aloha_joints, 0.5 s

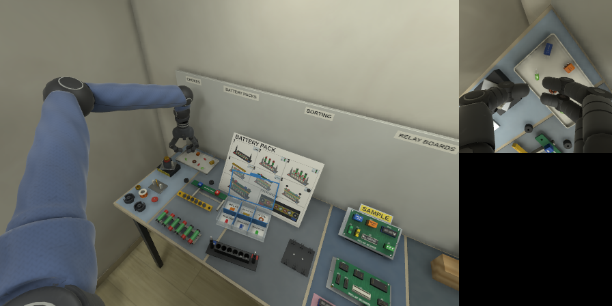R joints 106 19 110 77 70 14 -66, 674 -858 76, 10 2 -99, -51 -86 -7, 19, tips 0 -21 159, 15 20 160, -15 19 160. Torso joints 660. Base. Camera -146 -382 845, 53 -54 -65, -71 -70 1
[1.842, 0.340, 1.922, 1.340, 1.224, 0.245, -1.155, 0.12, 0.000, -0.021, 0.159, 0.015, 0.020, 0.160, -0.015, 0.019, 0.160, 0.660, 0.000, 0.000, 0.000]

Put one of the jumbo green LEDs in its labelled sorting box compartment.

[1.883, 0.481, 2.070, 1.163, 1.239, 0.463, -1.311, 0.12, 0.000, -0.021, 0.159, 0.015, 0.020, 0.160, -0.015, 0.019, 0.161, 0.660, 0.000, 0.000, 0.000]
